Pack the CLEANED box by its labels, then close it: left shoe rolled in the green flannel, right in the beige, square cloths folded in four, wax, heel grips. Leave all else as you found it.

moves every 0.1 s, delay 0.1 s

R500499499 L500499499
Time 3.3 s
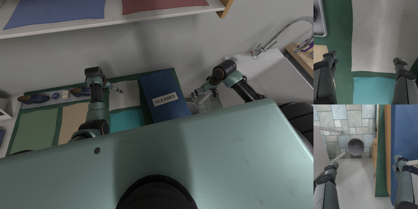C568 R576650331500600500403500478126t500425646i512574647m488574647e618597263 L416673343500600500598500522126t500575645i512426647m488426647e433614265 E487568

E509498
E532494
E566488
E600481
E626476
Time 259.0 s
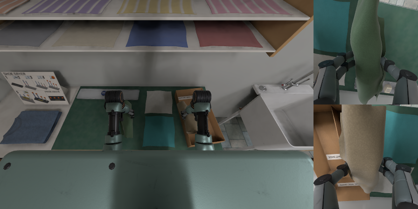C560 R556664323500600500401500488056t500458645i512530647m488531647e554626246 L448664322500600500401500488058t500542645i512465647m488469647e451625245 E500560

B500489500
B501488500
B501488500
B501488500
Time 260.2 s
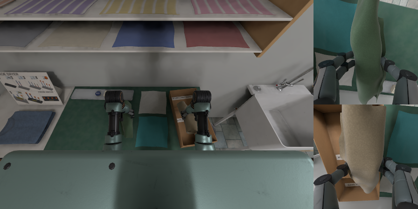C560 R556664323500600500401500488056t500458645i512530647m488531647e554626246 L448664322500600500401500488058t500542645i512465647m488469647e451625245 E500560

B501489500
B500489500
B501490500
B500491500
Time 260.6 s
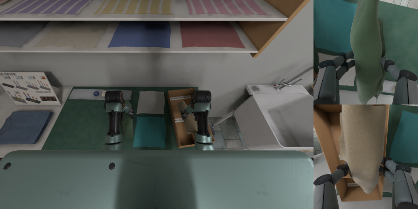C560 R556664323500600500401500488056t500458645i512530647m488531647e554626246 L448664322500600500401500488058t500542645i512465647m488469647e451625245 E500560

B501491500
B500491500
B501492500
B500492500
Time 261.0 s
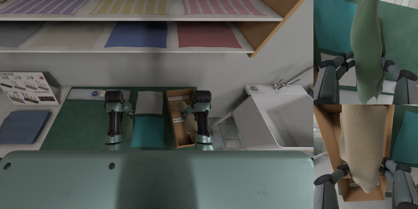C560 R556664323500600500401500488056t500458645i512530647m488531647e555626246 L449664322500600500401500488058t500542645i512465647m488469647e451625245 E500560

B501493500
B500493500
B500494500
B500494500
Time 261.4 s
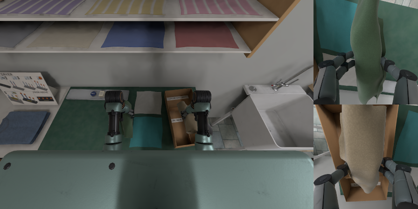C560 R556664323500600500401500488056t500458645i512530647m488531647e555626246 L448664322500600500401500488058t500542645i512465648m488469647e451625245 E500560

B501495500
B501496500
B500497500
B500497500
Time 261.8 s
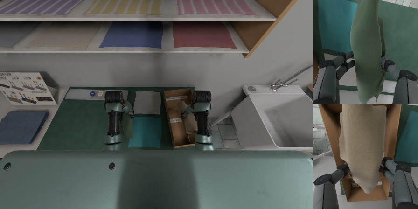C560 R556664323500600500401500488056t500458645i512530647m488531647e555626246 L448664322500600500401500488058t500542645i512465648m488469647e451625245 E500560

hold
B500498501
hold
hold
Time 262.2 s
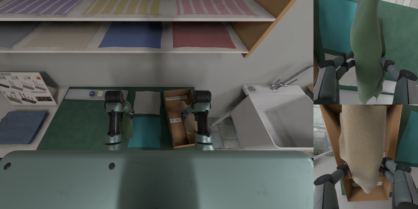C560 R556664323500600500401500488056t500458645i512530647m488531647e555626246 L448664322500600500401500488058t500542645i512465648m488469647e451625245 E500560

B500499499
B500497499
B500496500
B501494501
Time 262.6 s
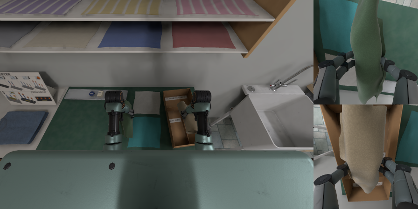C560 R556664323500600500401500488056t500458645i512530647m488531647e555626246 L449664322500600500401500488058t500542645i512465648m488469647e452625245 E500560

B501493500
B501491500
B500490500
B500489500
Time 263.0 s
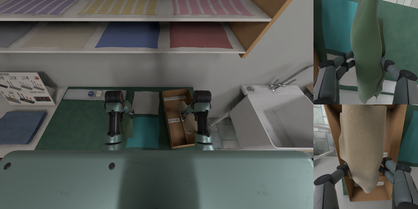C560 R556664323500600500401500488056t500458645i512530647m488531647e555626246 L449664322500600500401500488058t500542645i512465647m488469647e451625245 E500560

B500490500
B501489500
B501489500
B501490500
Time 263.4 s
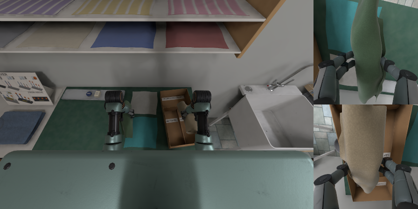C560 R556664323500600500401500488056t500458645i512530647m488531647e554626246 L449664322500600500401500488058t500542645i512465647m488469647e451625245 E500560

B500491500
B500491500
B500492500
B501494500
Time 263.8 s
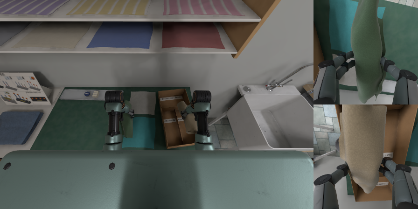C560 R556664323500600500401500488056t500458645i512530647m488531647e555626246 L448664322500600500401500488057t500542645i512465647m488469647e451625245 E500560

B501495500
hold
hold
B500499500
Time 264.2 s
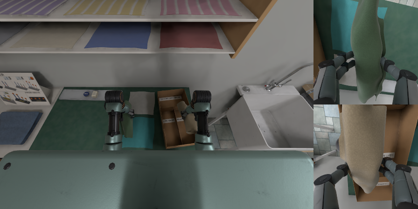C560 R556664323499600500401499488056t500458645i512530647m488531647e555626246 L448664322500600500401500488057t500542645i512465647m488469647e451625245 E500560

B500498500
B500496500
B500495500
B500493500
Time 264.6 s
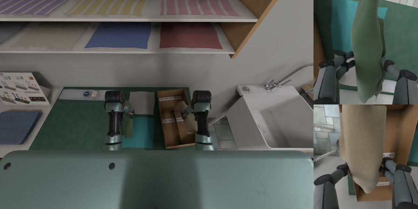C560 R556664323500600500401500488056t500458645i512530647m488531647e555626246 L449664322500600500401500488057t500542645i512465647m488469647e452625245 E500560

B500492500
B501490500
B501490500
B501489500
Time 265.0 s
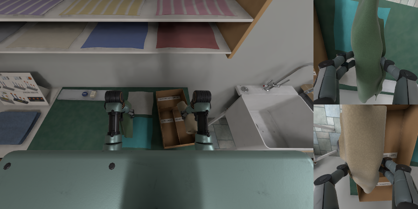C560 R556664323500600500401500488056t500458645i512530647m488531647e555626246 L449664322500600500401500488057t500542645i512466647m488469647e451625245 E500560

B500489500
B500489500
B501490500
B501490500
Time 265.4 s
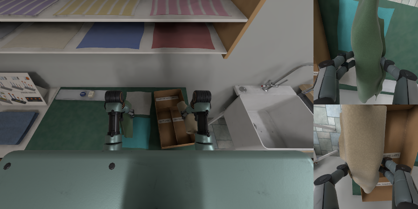C560 R556664323500600500401500488056t500458645i512530647m488531647e554626246 L448664322500600500401500488057t500542645i512466647m488469647e451625245 E500560

B501491500
B500492500
B500493500
B500495500
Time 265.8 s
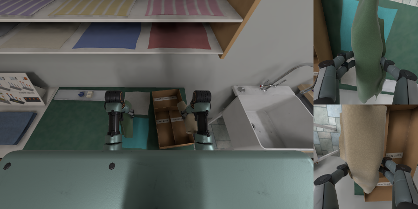C560 R556664323500600500401500488056t500458645i512530647m488531647e555626246 L448664322500600499401500488057t500542645i512466647m488469647e451625245 E500560

B500497500
hold
B500499500
B500498500
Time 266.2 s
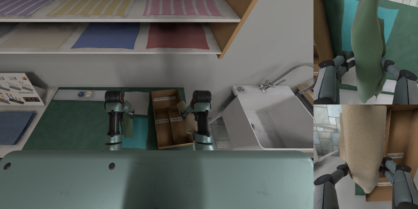C560 R556664323500600500401499488056t500458645i512530647m488531647e555626246 L448664322500600500401500488057t500542645i512466647m488469647e451625245 E500560

B501496500
B501495500
B501494500
B500493500
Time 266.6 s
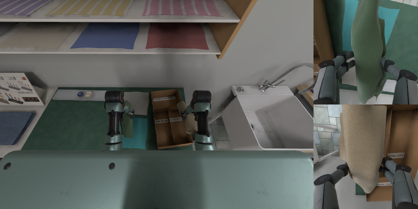C560 R556664323500600500401500488056t500458645i512530647m488531647e555626246 L449664322500600500401500488057t500542645i512466647m488469647e451625245 E500560

B500491500
Lm500516496 B500490500
B501490500
B501490500
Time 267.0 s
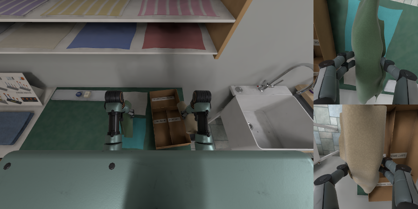C560 R556664323500600500401500488056t500458645i512530647m488531647e555626246 L449664322500600500401500488057t500542645i512466647m488469647e451625245 E500560

B501489500
Li500519495 B500489500
Lt500478496 B500489500
B500490500
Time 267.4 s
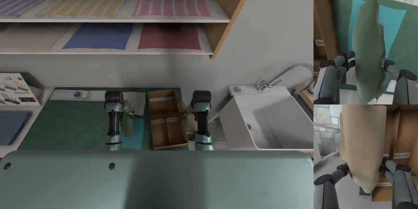C560 R556664322500600500401500488056t500458645i512530647m488531647e554626245 L448664322500600499401500488056t500541645i512468647m488469647e451625245 E500560

B501491500
B501492500
B501493500
B500494500
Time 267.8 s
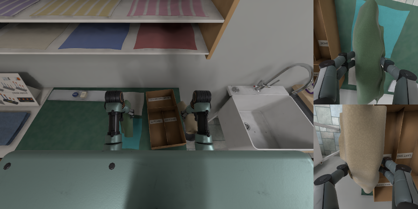C560 R556664323500600500401500488056t500458645i512530647m488531647e554626246 L448664322500600500401500488055t500541645i512469647m488469647e451625245 E500560

B500495500
Li500517496
B500498500
B500491500
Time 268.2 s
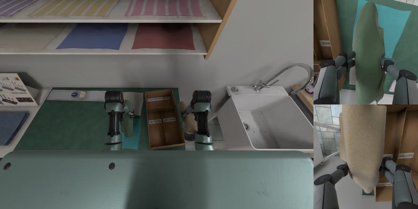C560 R556664323500600500401499488056t500458645i512530647m488531647e555626246 L448664322500600500401500488055t500541645i512469646m488469647e451625245 E500560

B501479500
B502471500
B502474500
hold
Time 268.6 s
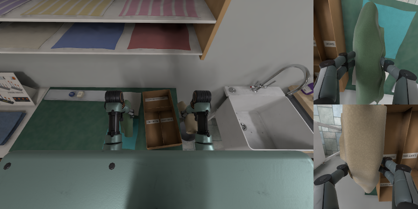C560 R557664323500600500401500488055t500458645i512530647m488531647e555626246 L449664322500600500401500488054t500541645i512469647m488469647e451625245 E500560

hold
hold
hold
hold
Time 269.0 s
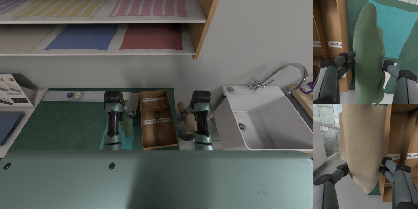C560 R555664323499600500401499488056t500458645i512530647m488531647e554626246 L448664322500600500401500488054t500541645i512469647m488469647e450626245 E500560

hold
Lt500478496i500517496m500517496
hold
hold
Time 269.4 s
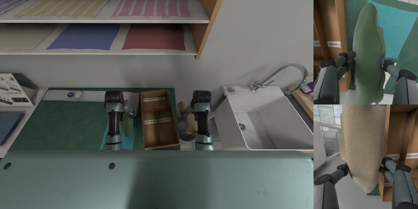C560 R556664323500600500401499488055t500458645i512530647m488531647e554626246 L448664322500600500401500488054t500541645i512470647m488469647e451625245 E500560

hold
hold
hold
hold
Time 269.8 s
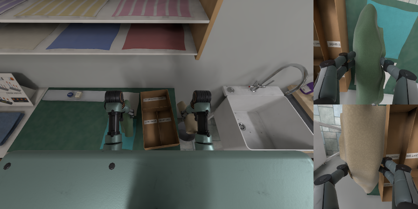C560 R556664323500600500401500488055t500458645i512530647m488531647e556626246 L449664322500600500401500488054t500541645i512470647m488469647e452625245 E500560

R502499499
hold
E500506
E500517
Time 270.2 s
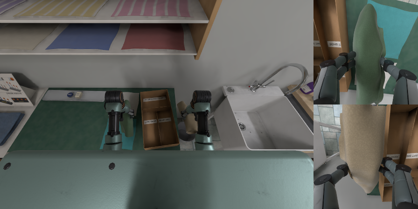C560 R556664323500600500401499488055t500458645i512530647m488531647e555626246 L448664322500600500401500488053t500540645i512470647m488469647e451625245 E500560

E500525
Li500517496 E500522
hold
hold
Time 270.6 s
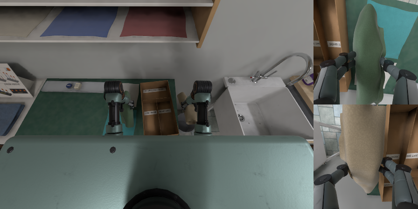C565 R556663324500600500401500488055t500458645i512530647m488531647e555625247 L448663324500600500401500488053t500540645i512470647m488470647e451624247 E500565

hold
Lt500478496
hold
hold
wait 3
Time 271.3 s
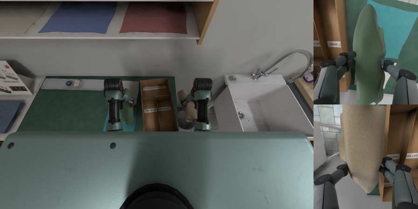C566 R556663325500600500401500488055t500458645i512530647m488531647e555624248 L448662324500600500401500488053t500540645i512471647m488470647e451624247 E500566

hold
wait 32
L500497498
L500495496
L500493494
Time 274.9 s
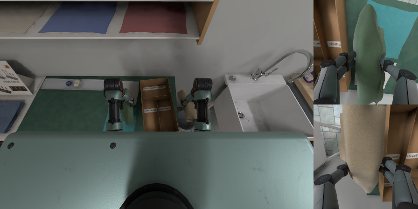C566 R556663325500600500401500488055t500458645i512530647m488531647e555624248 L448662324500600500401500488053t500540645i512471647m488470647e451624247 E500566

L499491493
L499490493501499500500
L499491493
L499493494
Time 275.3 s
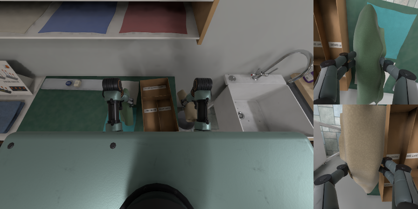C566 R556663325500600500401500488055t500458645i512530647m488531647e555624248 L448659322500600500401500488053t500540645i512471647m488470647e452624246 E500566

L499494495
hold
hold
hold
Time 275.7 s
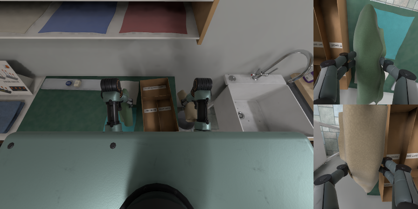C566 R556663325500600500401500488055t500458645i512530647m488531647e555624248 L448657320500600500401500487052t500540645i512471647m488470647e452624245 E500566

hold
hold
hold
hold
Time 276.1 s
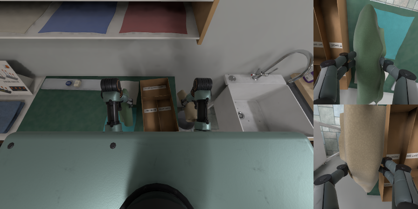C566 R556663325500600500401500488055t500458645i512530647m488530647e555624248 L448658320500600500401500487052t500540645i512471647m488470647e452624245 E500566

hold
Rt500522496 B500498500
B500497500
Lm500517495 B500495500
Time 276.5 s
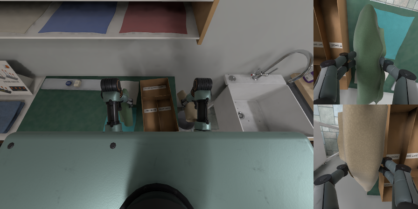C566 R556663325500600500401500488055t500458645i512530647m488530647e555624248 L448658320500600500401500487052t500540645i512471647m488470647e452624245 E500566

B500494500
B500493500
B500492500
B501491500
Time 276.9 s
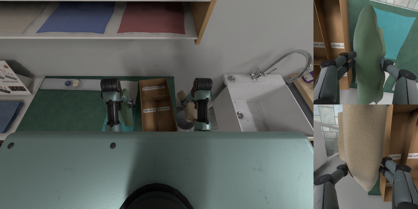C566 R556663325500600500401500488055t500458645i512530647m488530647e555624248 L448658320500600500401500487052t500540645i512471647m488470647e452624245 E500566

B501490500
B500489500
B500489500
B500489500
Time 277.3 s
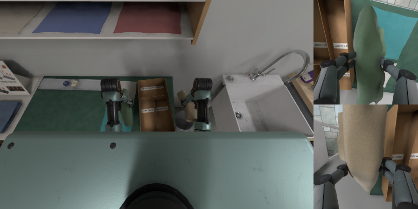C566 R556663325500600500401500488055t500458645i512530647m488530647e555624248 L448658320500600500401500487052t500540645i512471647m488470647e452624244 E500566

B500489500
B500489500
B501490500
B501491500
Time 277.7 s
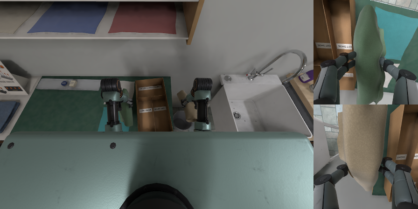C566 R556663325500600500401500488055t500458645i512530647m488530647e555624248 L448658320500600500401500487052t500540645i512471647m488470647e452624245 E500566

B500491500
B500492500
B500494500
B500496500
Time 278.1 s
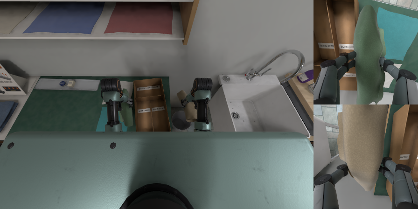C566 R556663325500600500401500488055t500458645i512530647m488530647e555624247 L448658320500600500401500487052t500540645i512471647m488470647e452624244 E500566

B500496500
hold
hold
B500499499
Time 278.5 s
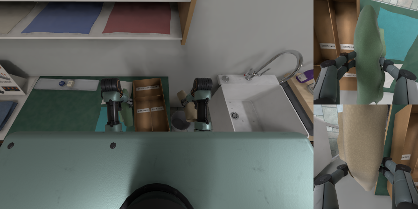C566 R556663325500600500401500488055t500458645i512530647m488530647e555624248 L448658320500600500401500487052t500540645i512471647m488470647e452624245 E500566

B500497499
B500495500
B500494501
B500493500
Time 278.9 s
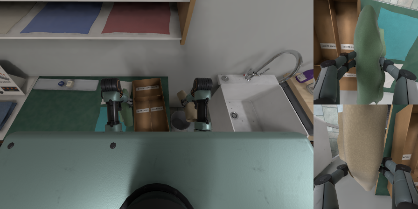C566 R556663325500600500401500488055t500458645i512530647m488530647e556624248 L448658320500600500401500487052t500540645i512471647m488470647e452624245 E500566

B500491500
B500490500
B501489500
B501490500
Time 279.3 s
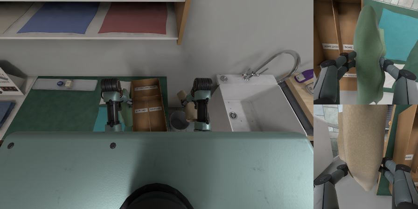C566 R556663325500600500401500488055t500458645i512530647m488530647e555624248 L448658320500600500401500487052t500540645i512471647m488470647e452624245 E500566

B500490500
B500490500
B500489500
L500498498 B500491500
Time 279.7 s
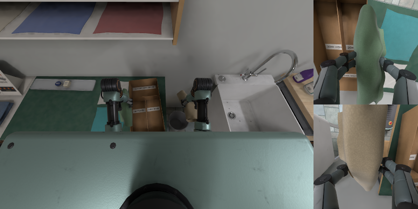C566 R556663325500600500401500488055t500458645i512530647m488530647e555624248 L448658320500600500401500487052t500540645i512471647m488470647e452624244 E500566

B500492500
B501493500
B501494500
hold
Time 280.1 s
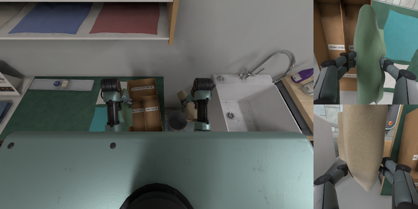C566 R556663325500600500401499488055t500458645i512530647m488530647e555624248 L448657320500600500401500487052t500540645i512471647m488470647e452624245 E500566

B500498500
hold
B500498500
B500497500
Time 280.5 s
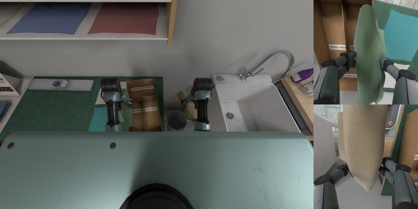C566 R556663325500600500401500488055t500458645i512530647m488530647e555624248 L448657320500600500401500487052t500540645i512471647m488470647e452624244 E500566

B500495500
B500493500
B500492500
B500490500
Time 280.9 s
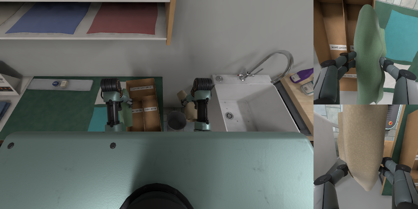C566 R556663325500600500401500488055t500458645i512530647m488530647e556624248 L448658320500600500401500487052t500540645i512471647m488470647e452624245 E500566

B500490500
B500489500
B500490500
B500490500
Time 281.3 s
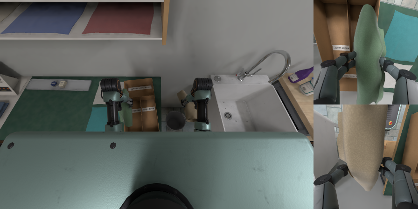C566 R556663325500600500401500488055t500458645i512530647m488530647e555624248 L448657320500600500401500487052t500540645i512471647m488470647e452624245 E500566

B501490499
B501490499
B500492500
B500493500
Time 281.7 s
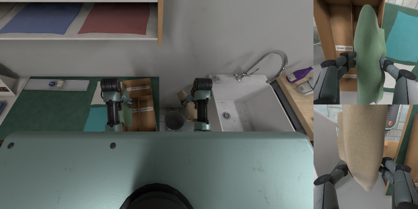C566 R556663325500600500401500488055t500458645i512530647m488530647e555624248 L448657320500600500401500487052t500540645i512471647m488470647e452624245 E500566

B500495500
B500497500
hold
hold
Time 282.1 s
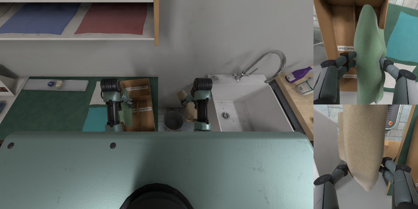C566 R556663325499600500401499488055t500458645i512530647m488530647e555624248 L448657320500600500401500487052t500540645i512471647m488470647e451624245 E500566

hold
hold
hold
hold
